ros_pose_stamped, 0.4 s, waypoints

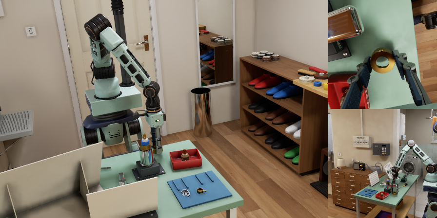R 418 129 47, 1 -1 -100, -100 2 -1, 49. Base. Camera 1865 -289 838, -88 29 -37, 34 94 -8
pose: {position: {x: 0.4181, y: 0.1294, z: 0.0469}, orientation: {x: -0.702, y: 0.713, z: -0.006, w: 0.000}}
gripper: {position: 0.0491}
base: {forward: 0.0000, left: 0.0000, turn_left: 0.000}

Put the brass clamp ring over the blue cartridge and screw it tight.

pose: {position: {x: 0.4276, y: 0.1393, z: 0.1167}, orientation: {x: -0.868, y: 0.496, z: 0.001, w: 0.000}}
gripper: {position: 0.0359}
base: {forward: 0.0001, left: -0.0002, turn_left: 0.000}
